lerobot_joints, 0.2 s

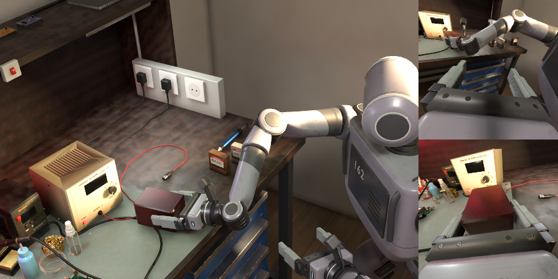R joints 102 -1 -120 67 -146 90 112, 665 -118 57, 82 -55 -15, -55 -83 1, 94. L joints 19 58 -3 131 -63 50 -37, 369 151 110, 27 -95 -15, -96 -27 -5, 94. Torso joints 209. Camera 676 1004 1001, -11 -83 -55, -98 18 -8
{"right_j1.pos": 102.1, "right_j2.pos": -0.9, "right_j3.pos": -120.4, "right_j4.pos": 67.3, "right_j5.pos": -146.3, "right_j6.pos": 90.2, "right_j7.pos": 112.1, "right_grip.pos": 100, "left_j1.pos": 18.6, "left_j2.pos": 57.7, "left_j3.pos": -3.4, "left_j4.pos": 130.9, "left_j5.pos": -63.0, "left_j6.pos": 50.4, "left_j7.pos": -37.0, "left_grip.pos": 100, "t1.pos": 208.5}

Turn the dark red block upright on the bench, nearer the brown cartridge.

{"right_j1.pos": 100.6, "right_j2.pos": -0.8, "right_j3.pos": -121.1, "right_j4.pos": 64.2, "right_j5.pos": -147.3, "right_j6.pos": 87.4, "right_j7.pos": 111.7, "right_grip.pos": 100, "left_j1.pos": 18.5, "left_j2.pos": 57.7, "left_j3.pos": -3.3, "left_j4.pos": 130.9, "left_j5.pos": -62.9, "left_j6.pos": 50.5, "left_j7.pos": -37.0, "left_grip.pos": 100, "t1.pos": 208.6}
